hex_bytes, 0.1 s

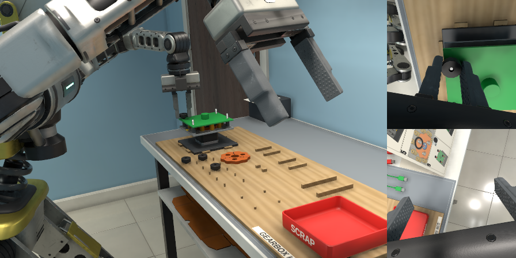R 108 89 403, 40 83 -38, -68 0 -73, 110. L -53 271 1156, 0 100 0, 100 0 9, 25. Base. Camera 378, -2 27 96, 100 8 0

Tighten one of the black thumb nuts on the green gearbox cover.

800800800800800800000800800800800800ACFDEF800800800
